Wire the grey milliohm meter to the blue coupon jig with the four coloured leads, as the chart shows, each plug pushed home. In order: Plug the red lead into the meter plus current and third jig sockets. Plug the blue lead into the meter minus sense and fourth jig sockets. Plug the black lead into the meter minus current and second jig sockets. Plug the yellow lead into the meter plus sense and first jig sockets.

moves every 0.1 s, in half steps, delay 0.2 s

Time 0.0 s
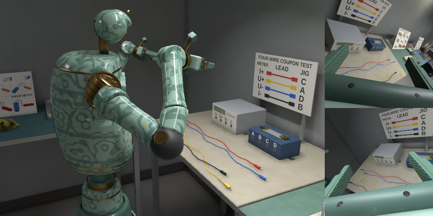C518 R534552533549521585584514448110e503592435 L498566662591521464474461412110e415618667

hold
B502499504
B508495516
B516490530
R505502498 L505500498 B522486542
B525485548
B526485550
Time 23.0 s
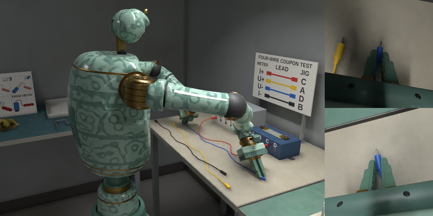C518 R597665510527577442409500458010e559582487 L531664667482577561596500528010e488581661

R502460516500466500500 L517458481500532500500
R504466521500464500500 L523466477500534500500
R508472527500462500500e501470492 L529474474499534502500
R507478529498462499500 L534478472500534500500
R507482534498464499500 L534484467500536500500
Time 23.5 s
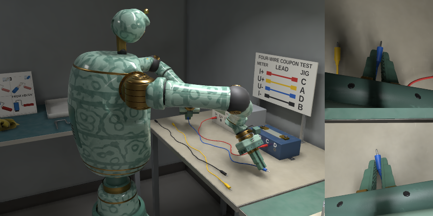C518 R598657514541577452423500436010e560575482 L536656663498577563600500503010e487574663

R506486536500464500500 L535488465500536500500
R507490538500462500500 L537492466498534499500
R508494541500462500500 L540494465498534499500
R509496543500464500500 L541496461500536500500
R508496545500464500500 L541498461500536500500e514496489
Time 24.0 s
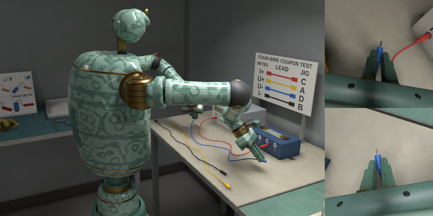C518 R600652524557577470454500411010e560570481 L547651654520578560595500467010e489571661

R508498545500462500500 L541500461500536500500e511496490
R508500545500462500500 L541500461498536499500e508500492
R509500543502462501500 L541500461498534499500
R510502542502462501500 L540502465500534500500
R513502539500462500500 L542502468500536500500
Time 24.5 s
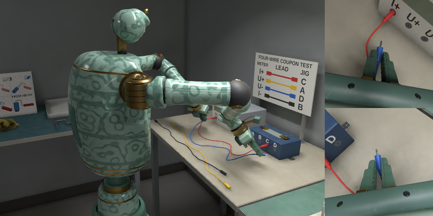C518 R603652537563577492487500401010e560570481 L558651643539578549578500438010e492570658

R514504537500462500500 L541506472498536499500
R518508534500464500500e499506493 L540508478498536499500
R522510529501464498500e500506500 L542508488499534497500
R528512526501466498500e499510497 L542512499501530498500
R531512518500470500500 L538514508500526500500
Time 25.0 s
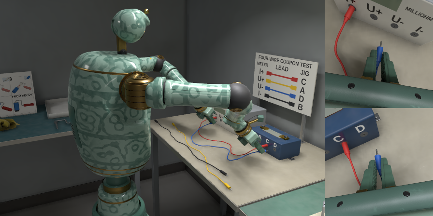C518 R607654547562577514522500403010e560572480 L570653636553578534553500415010e493573657

R524508511500482500500 L526508510
R513502506 L512502507498504499500
hold
hold
hold
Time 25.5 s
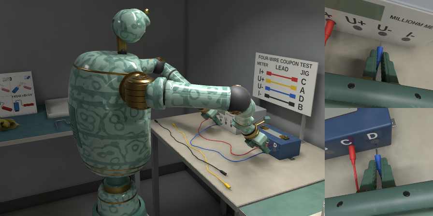C518 R614656551559577525539500408010e560575480 L578655638558578525540500408010e493576657

hold
R502498501 L502500501
R507498503 L507500503
R513498506499498502500 L513500506502500501500
R515498505 L515500506
R515498505502500501500 L515498506
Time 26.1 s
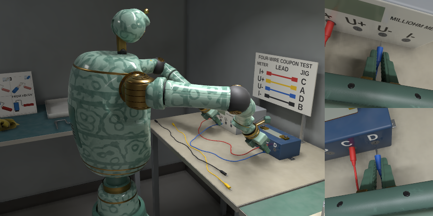C518 R614656551559577525539500408010e560575481 L578655638558578525540500408010e493576657

R513498506 L511498505
R509498504 L507498503
R505498502 L505500502
hold
hold
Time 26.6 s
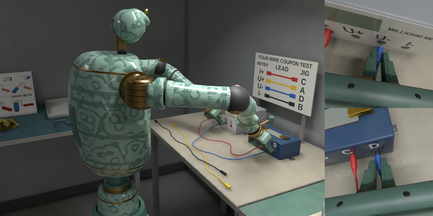C518 R618656553558577526540501408010e560575483 L582655639558578526540501408010e495577655

R505498502 L504500502
R509498504 L507500503501502498500
R515498506502500496500 L515500506
R520500509 L520500509502500496500
R522498510500500496500 L523500508
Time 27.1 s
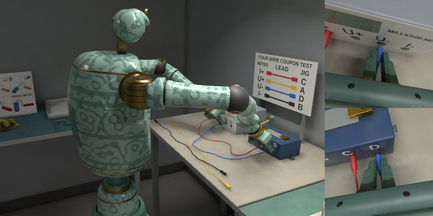C518 R618656553558577526540501408010e560575484 L582655640558577526540501408010e495577655

R528498510501500494500 L528500510502500496500
R530500511 L526500510
R527500512 L527500512501502494500
hold
L526500511
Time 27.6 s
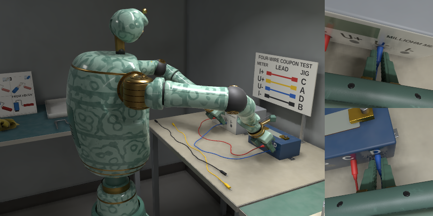C518 R620656554559577525540500408010e560577486 L584655640557578526540501408010e496578653

R517498505 L520500509
R510498502 L511500505502500495500e499494502
R502498501503500499500e501492494 L504500502501500498500
R495498498499500502500 L496500498500500500500
R495498498 L496500498500500500500
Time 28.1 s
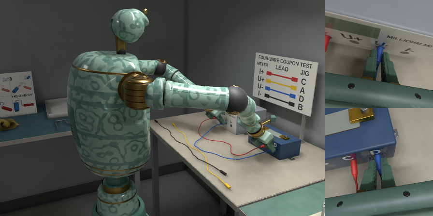C518 R621656554559576526540500408010e560577485 L584655640558577526540500408010e496578654

R495498498500500500500 L496500498
hold
hold
R495498498499500502518 L496500498499500502518
hold
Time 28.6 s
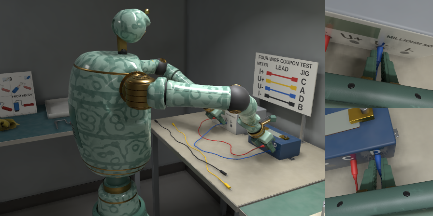C518 R620656554559577526540500408010e560575485 L584655640558577526540500408010e496577654

R495498498500500500500
hold
hold
hold
hold
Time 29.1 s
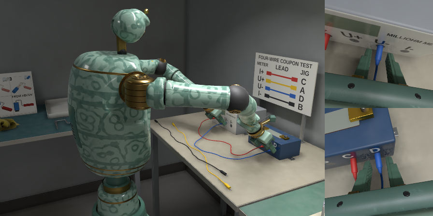C518 R620656554558577526540500408028e560575484 L584655640558578525540500408028e496577654

hold
hold
R493490497500504500500 L491488496500496500500
R482478492500508500500 L479476493500490500500
R467466485500516500500 L460466497500482500500
R455464478499524502500 L440464502500472500500
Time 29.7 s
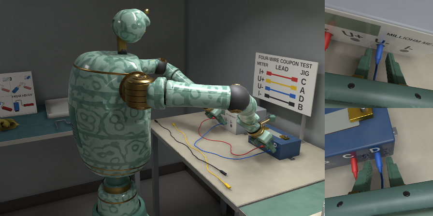C518 R619655553559577524538500408028e560575484 L583654640557578527542500409028e495576654

R447470477499528502500 L430470510500466500500
R445480476499532502503 L426482520500464500503
R447488477500534500500e500480509 L425490526499464502500
R449492477500536500500e501480518 L424492528499462502500
R449496477499536502500e501486522 L423496530499462502500
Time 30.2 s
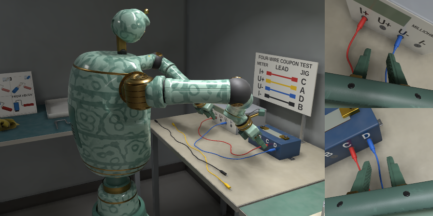C518 R606647547562578509515500401031e560568481 L566647642548578541565500424031e491569659

R449498477499534502500 L423498530500462500500
R449500477499534502500 L423500531500462500500e480488515
R451502478499536502500 L423502531499462502500e481488513
R451506478501536503500 L423504531499462502500
R449506477501534503500 L423506530499464502500
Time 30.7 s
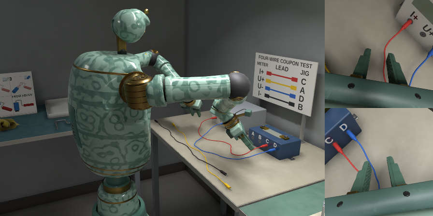C518 R593646541561578489482500402031e560565485 L545646650531578554587499451031e485566664

R449508477499534502500 L423506530499464502500
R451508478500534500503 L423506530499462502503
R451510478500534500500 L423510530500462500500
R451510478499534502500 L424510528500462500500
R451510478501534503500 L424510528499464502500
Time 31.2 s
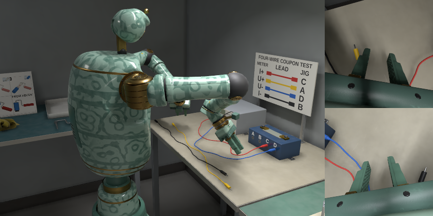C518 R579648535554579471452501412034e560566490 L525648658511579560599499483034e477566669

R449512477502534501500 L424510528499464502500
R451512478500534500500 L424512528500464500500
R451512478499534502500 L426512529500464500500
R454512480501532503500 L429512528500464500500
R458512481502528501500 L436510522500468500500
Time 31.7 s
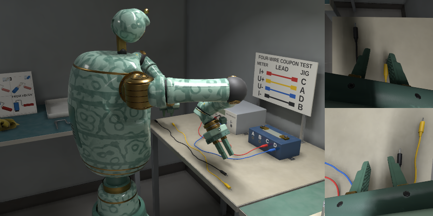C518 R566652529541579455426500432034e560570494 L504651666490580560598499518034e466568675

R469508486500522500500 L451508516499476502500
R480506491500514500500 L469504510499486502500
L485502504500494500500
L496500500
hold
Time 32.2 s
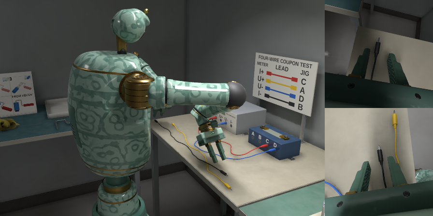C518 R557654525531580448414500449034e560575493 L491654671476580555592500539034e456570678

hold
R500504496500502500500 L498504504
R502512490 L496512509
R508524482499502502500 L492524514500498500500
R512534479499504502500 L489532519
R511536481 L492534518e503510499
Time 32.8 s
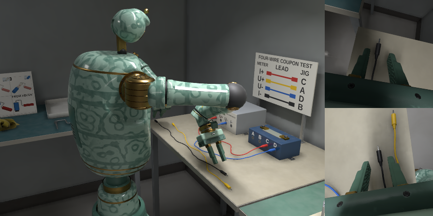C518 R558655524531580448414500450034e560576493 L490655672477580555592500539034e455571678

R506530485 L494530513499500502500e508512497
R503522493 L498522505e505512498
R501516498 L497516501
R500510500 L498510499
R500508500 L500504500
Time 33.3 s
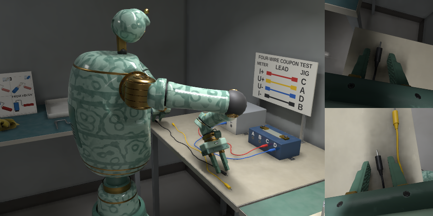C518 R560664520529580447413499451034e559581490 L489663676475580555591501541034e455575678

L500504500500500500500
hold
R500508500500500500466 L500504500500500500466
hold
hold
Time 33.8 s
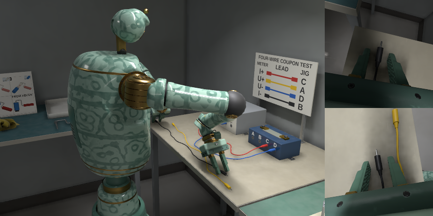C518 R560664520529580447413499451034e559582490 L488664676475579555591500541034e456575678

hold
hold
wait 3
R501500503502496501500 L510494498500506500500
R500488504502490501500 L519482491500512500500
R499466508502480501500 L535464480500522500500
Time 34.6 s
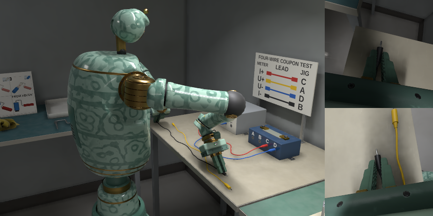C518 R560664520529579446413499451011e559582491 L488664676475579556592500540010e456575678

R495448511500472500500 L548452471500530500500
R502448521500468500500 L559458461500534500500
R513458530500466500500 L570472456500536500500
R524472539500466500500 L574480456500538500500
R531484544498466499500 L576486453500538500500
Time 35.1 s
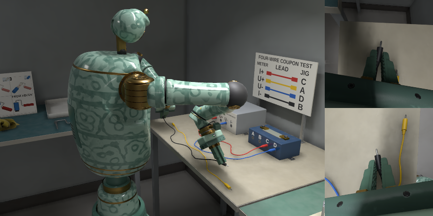C518 R560655523539580454424500435011e560573490 L499655670488580559598500519010e461571676

R535490548498464499500 L577490451498538499500
R539494550500464500500 L579492450498538499500e554494472
R540496553502464501500 L579494450500538500500e552492471
R540498553503464499500 L579496450500538500500e548496471
R542500554501464498500 L579498450498538499500
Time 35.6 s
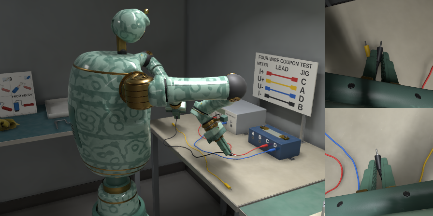C518 R570651537553580471453499412011e560568495 L522652655512580560598501480010e476568670

R542502554500464500500e499498513 L580500448498538499500
R542502554500464500500 L580500448500538500500
R542502554503464499500 L580500448500538500500
R542502554503464499500 L581500451499538497500
R542502554500466500500 L581500451499538497500
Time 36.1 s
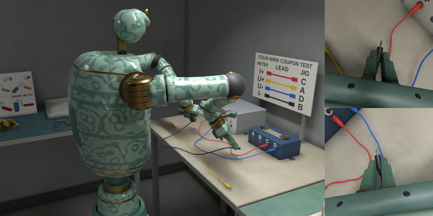C518 R581651552560580490485499401011e560567498 L544652641531580552585501447010e489569662

R543504552500466500500 L580502452500538500500
R544506550500464500500 L579504456498538499500e526510472
R545510546502464501500 L579506461498538499500
R545512542503466499500 L578508467499538497500
R545516533503468499500 L573514484499534497500
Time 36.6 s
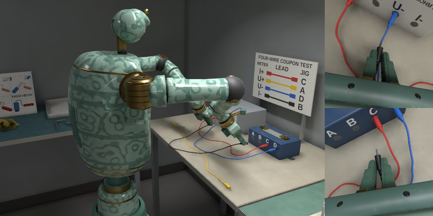C518 R593653566559580510518499402011e560571499 L567652628547580537561501421010e497571653

R543516526500474500500 L563518502500528500500
R528510515500486500500 L540510509500516500500
R513502506 L516502509
L504498506
hold
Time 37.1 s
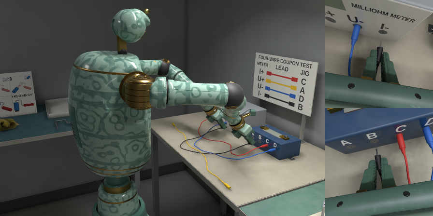C518 R604656574556580524539500408011e559576499 L583656626555580525540501408010e500577649

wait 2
R500500500
hold
L497498501
hold
L498498499
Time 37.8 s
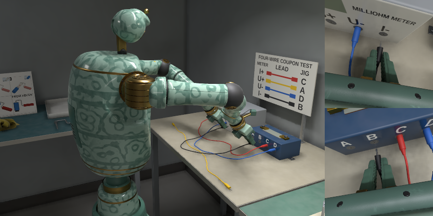C518 R604656574556580524539500408011e559577499 L583656626555580525540501409010e500577649

hold
hold
R502498501 L502498501500502500500
R505498502 L506498501
R509498504 L512498503499500497500
R513498506501498498500 L515500505
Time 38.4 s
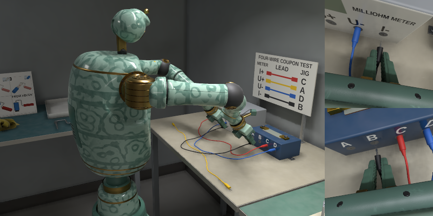C518 R605656574556579524539500408011e559577500 L583655626555580524540501408010e500577649

R515498506 L515500505
R513498506 L513498506500502500500
R507498503 L507498503
R504498502 L505498502
R504498502
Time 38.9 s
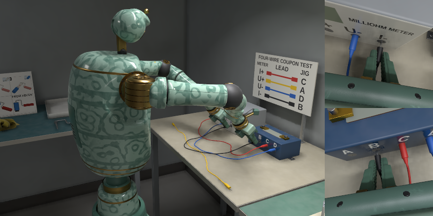C518 R608656576556579524540500408011e559578501 L587655628556579524539500408010e501578648

L504498500
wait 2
R504498502 L506498501
R507498503 L510498502501500498500
R513498506 L517498505502500496500
R520498509502500496500 L522498510
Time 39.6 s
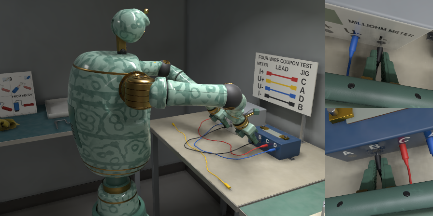C518 R608656576556579524540500408011e559578502 L587655628555580524540500408010e501578647

R523498508502500495500 L524498511502502496500
R526498510 L530500511502502495500
R528500510 L532500512
R525498509502500495500 L526500510
hold
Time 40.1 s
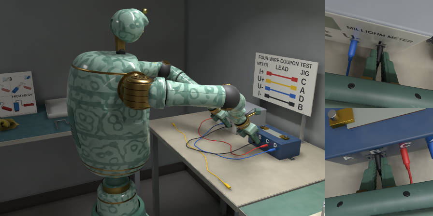C518 R611656577556579524540500408011e558579504 L589655629556579524540500408010e502580645

hold
R516498507e501494503 L519498506501502492500
R509498504 L511498505
R500498500501500498500 L502498501499502497500e498492505
R495498498499500502500 L497498497499500502500
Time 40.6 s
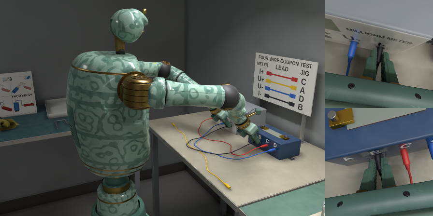C518 R611656577556579524540500408011e558579504 L589655629556579524540500408010e502580645

R493498497 L495498496
hold
hold
R495498498500500500517 L496500498500502500518
hold
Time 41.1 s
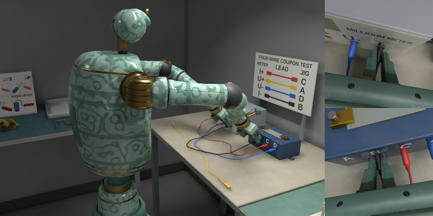C518 R611656577556579524540500408011e559578503 L589655629556579524540500408010e502578646

hold
L498498499
hold
R498500499
hold
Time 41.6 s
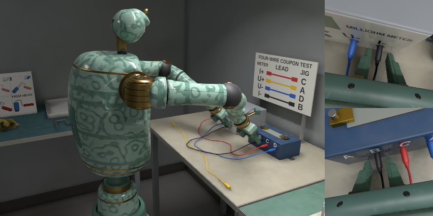C518 R610656576556579524540500408028e559578503 L589655628556579524539500408028e502578646

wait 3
R491488496502504501500 L493490497500496500500
R481476489502510501500 L483480495500492500500
R469466475500518500500 L466468494500484500500
R458464462500526500503 L451462498500478500500
R452470450500534500500 L442468507500472500500
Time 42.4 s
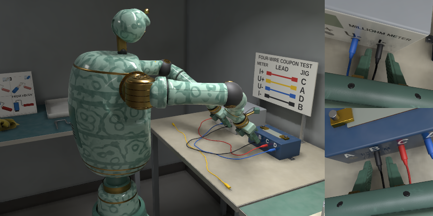C518 R608654575557579523536501407028e559576502 L587654628555579525542500409028e501577647

R453480442499536502500 L439478514500468500503
R458488438499536502500e501472487 L438486521500466500500
R458494436499538502500 L438492525500466500500
R459496436500538500500 L440496528500464500500
R459498434500538500503 L440498526499466502500
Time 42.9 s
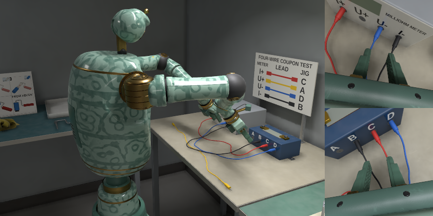C518 R597647563560579507511501401031e560567496 L574647630549579537561500421031e498569652

R461500435499538502500 L440500526499466502500e491486509
R461502435499538502500 L440502528502466501500
R459504434497538501500 L440504528502466501500
R458506436497536501500 L440504526500466500500
R458506436500536500500 L440506526500466500500
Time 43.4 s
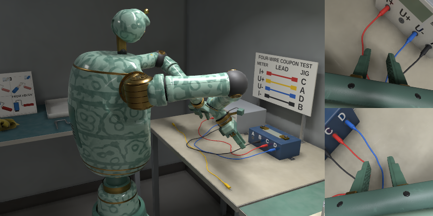C518 R585647544558580484473501404034e560564492 L556646638533579551585499447031e495566655

R459508434500538500500 L440508526501466503503
R459510434499538502500 L440508526501466503500
R459510436499538502500 L441510524500466500500
R458510436499536502500 L440510526500466500500
R458512436500536500500 L441512524500466500500
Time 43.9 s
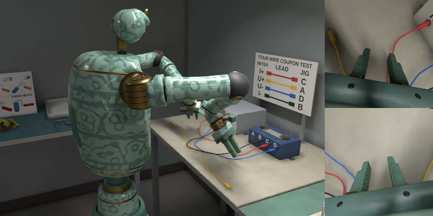C518 R575649526549580465442500418034e560565486 L540648645515579559597500476034e491567659

R458512436500538500500 L441512524500466500500
R460512438500538500500 L443512525500468500500
R461512441499534502500e495510467 L446512522499470502500
R463510444499532502500 L450512519501472503500
R472508459500524500500 L463508514502478501500
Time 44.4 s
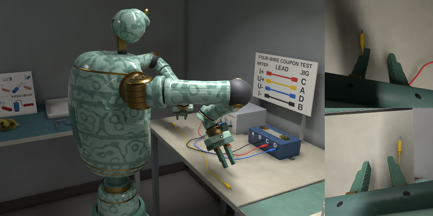C518 R563652509534580451418500443034e559569477 L524652652496580560600499507034e485569664

R484506473500514500500 L478504510500486500500
R492502488 L491500505
R497500497498502499500 L497500501
hold
hold
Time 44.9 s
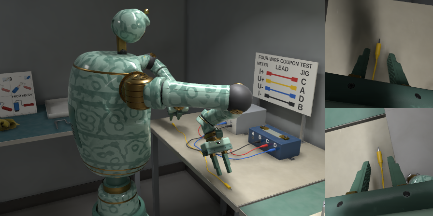C518 R557654500524580446409500459034e558571470 L516654656485580559597500524034e481571667

hold
hold
hold
L501498498
hold
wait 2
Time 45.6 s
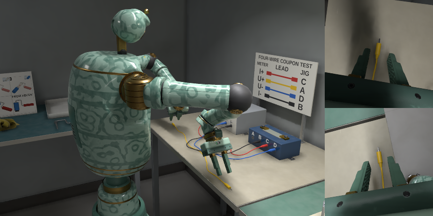C518 R557654500524580445409500460034e558571471 L516654655485580559597500524034e481571667

R502508495500502500500 L498508505
R505520489 L496520514500498500500
R507534484502504501500 L493534521500496500500
R509542480502506501500 L491542525503494499500
R505536485 L495536517
R501526492 L497526507500498500500
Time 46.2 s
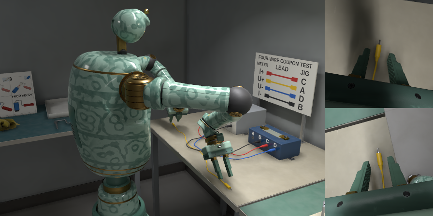C518 R558657498524580445408500461034e558574469 L515657657484580559597500525034e480574667

R501516498500500500500 L499516502
R500510500 L498510499
hold
R499506502500500500466 L501506498498500499466
hold
